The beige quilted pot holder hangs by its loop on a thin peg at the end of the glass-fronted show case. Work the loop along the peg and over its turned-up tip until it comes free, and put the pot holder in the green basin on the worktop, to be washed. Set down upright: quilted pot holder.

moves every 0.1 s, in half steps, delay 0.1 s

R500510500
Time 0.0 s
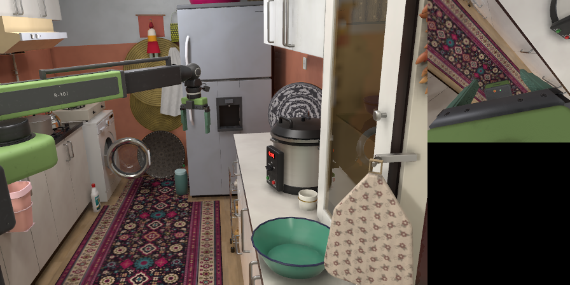C517 R475604647500600500586500448110e458539629

R504510493501502498500
R510510479504504498500
R521510457505510497500
R531508432510516495495
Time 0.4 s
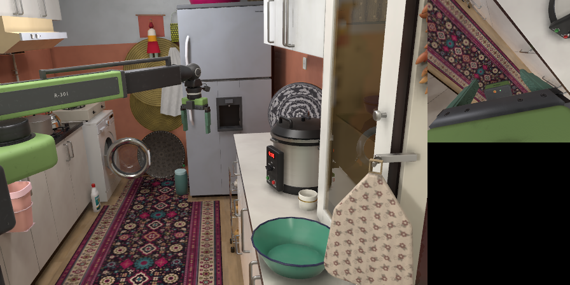C517 R476604645501600501585500447110e458539627

R542508410512522492500
R551506391515526489497
R553506379513528488500
R552504374512530486500
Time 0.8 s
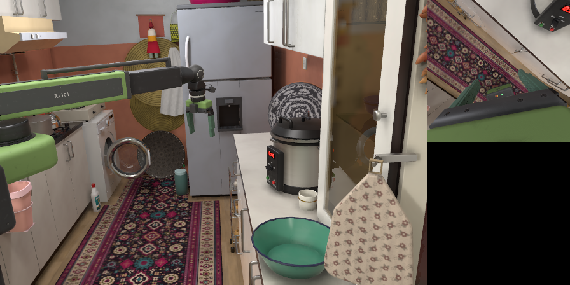C517 R483604630506600508578501437102e460539611

R552504371510530488500
R550504370510532488494
R549502368510532488500
R546502369509532487497
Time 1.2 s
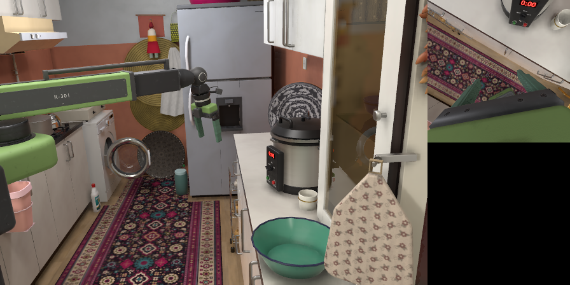C517 R492603609514598513565501424096e461539589

R543502369508532488500
R543502369506534487497
R545502367505534488500
R543502366505534488497
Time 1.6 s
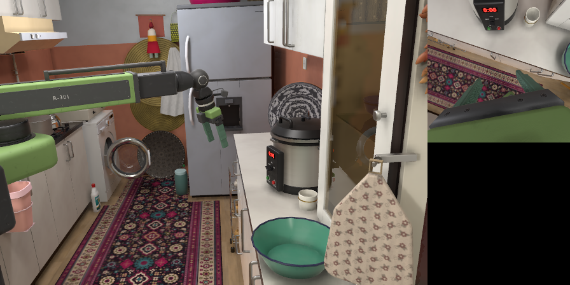C517 R500602587524596514550501413090e461539568

R542502365505532488500
R540500363502532488497
R538500362502534488500
R537500364501534490497
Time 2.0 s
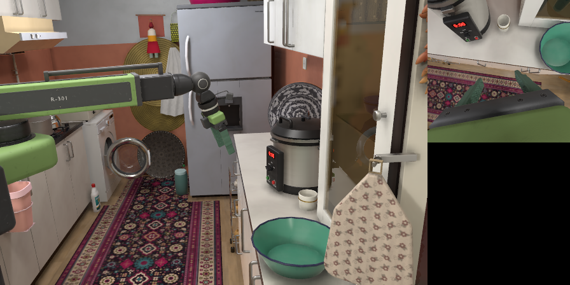C517 R507600564532594512533501405084e462539550

R537502364501534490500
R537502364501534490496
R536502362501534490500
R534502361499534492497
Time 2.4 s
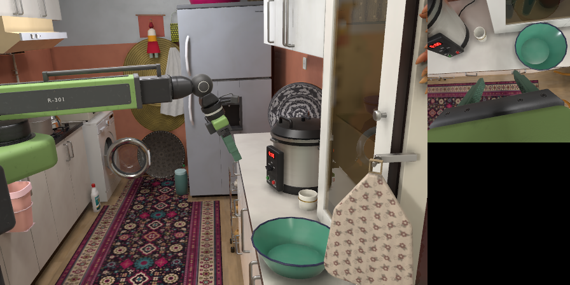C517 R513599544538592507516501401077e463538534

R534502361499532492500
R536504362498532493497
R537504361498532493500
R537504361498532493500
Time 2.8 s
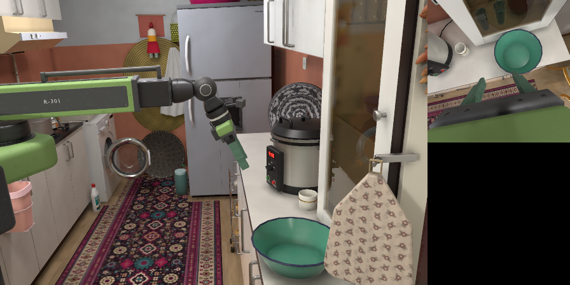C517 R519598521543590500497501400071e465538518

R536504362498532493500
R536504362497532495495
R536504362497530495500
R538504362497530495500
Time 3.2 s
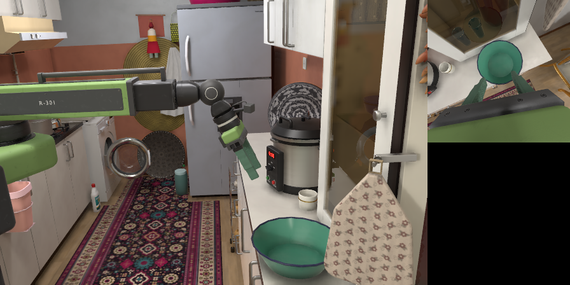C517 R526597495545589490477501403066e470538504

R538504362497528495500
R540506363495528496496
R542506365497526497500
R543506366497526497500
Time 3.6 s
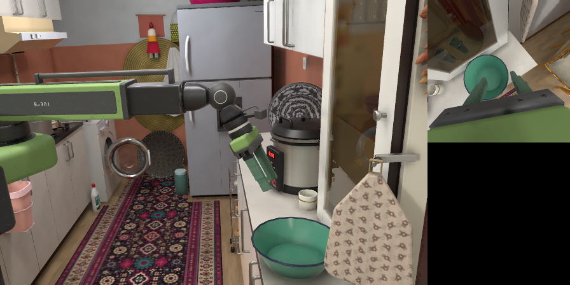C517 R532596472545588482461500408062e477539489

R546506366497524497500
R549506368497522497500
R551508375498520499500
R550508385498516499497
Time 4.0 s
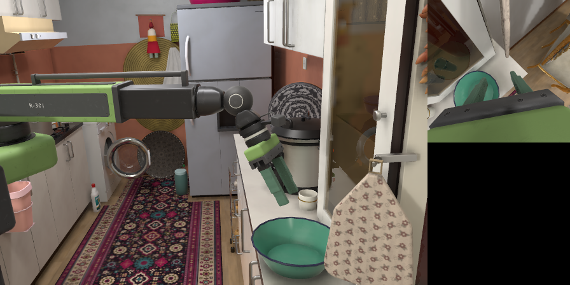C517 R540596449542587475449500414062e486539474

R542508407498512499497
R533508431498508499500
R521508457
hold
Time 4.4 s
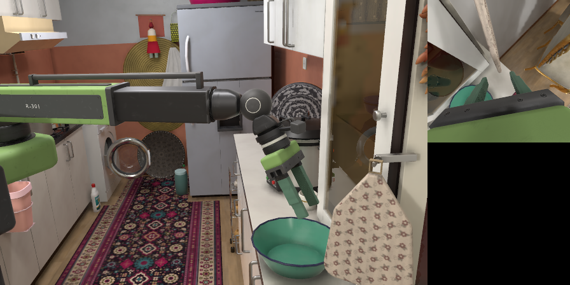C517 R547596434541587472443500418059e496539461

hold
hold
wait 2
R512510495500500500497
R527510486500500500493
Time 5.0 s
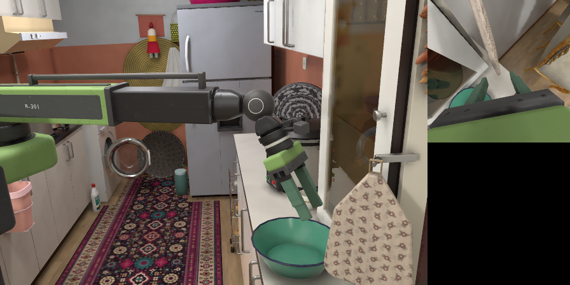C517 R548595433541587471443500418059e497539459

R550510472
R569510459
R580510450
R582510447
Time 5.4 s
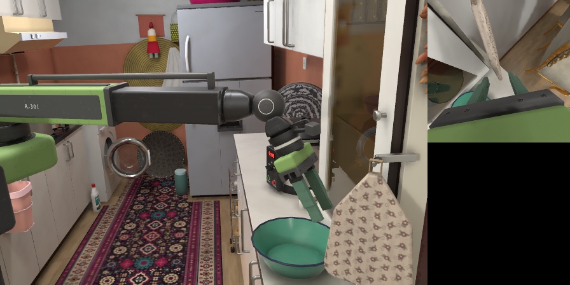C517 R555596429541587472443500418052e504539456

R569508453
R550508466498502499497
R528508482498500499497
hold
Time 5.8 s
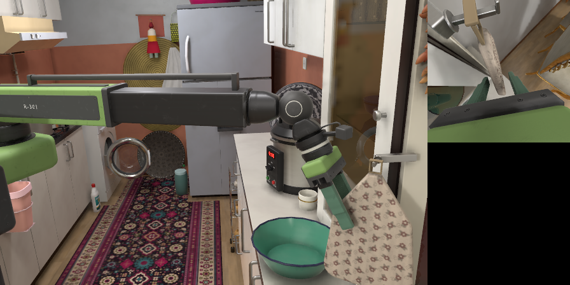C517 R567596421540587471443500418049e516539448

hold
R501510498501500498463
R500510500
hold
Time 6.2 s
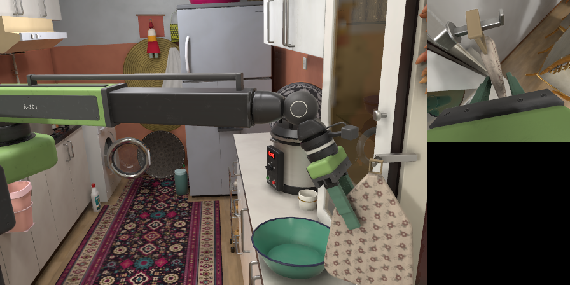C517 R569595420541587471443500418035e518539447

hold
hold
hold
R502510501498500499495
hold
